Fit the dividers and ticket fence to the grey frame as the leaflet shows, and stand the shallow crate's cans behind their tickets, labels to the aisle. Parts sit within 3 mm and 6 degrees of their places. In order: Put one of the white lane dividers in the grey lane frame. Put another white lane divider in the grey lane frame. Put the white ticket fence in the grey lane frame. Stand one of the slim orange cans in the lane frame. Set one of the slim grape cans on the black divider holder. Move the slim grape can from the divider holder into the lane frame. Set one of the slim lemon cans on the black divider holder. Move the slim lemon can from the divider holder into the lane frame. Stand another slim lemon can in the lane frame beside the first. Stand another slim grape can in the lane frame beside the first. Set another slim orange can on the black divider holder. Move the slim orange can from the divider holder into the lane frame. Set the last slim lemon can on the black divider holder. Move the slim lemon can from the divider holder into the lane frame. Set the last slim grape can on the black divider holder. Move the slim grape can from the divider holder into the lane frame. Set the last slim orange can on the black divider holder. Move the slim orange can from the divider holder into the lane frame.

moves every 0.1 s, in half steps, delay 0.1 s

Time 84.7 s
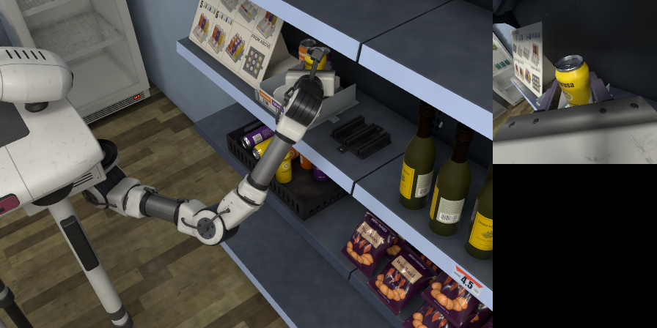C542 R526679534522518596598500478052e458738460

R509506523
hold
hold
hold
R513502509501500498500
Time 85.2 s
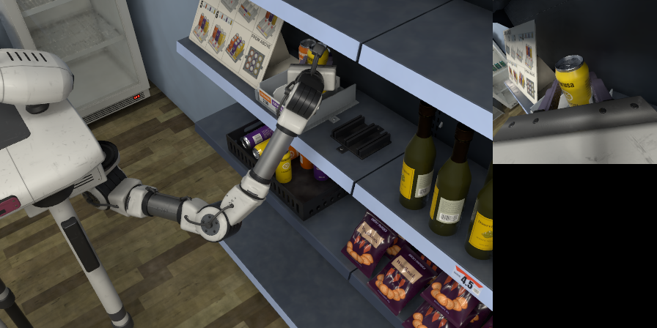C542 R528681540523518596597500476052e459739462

R527508517
R534516525
R534522522
R532526521
R529532518
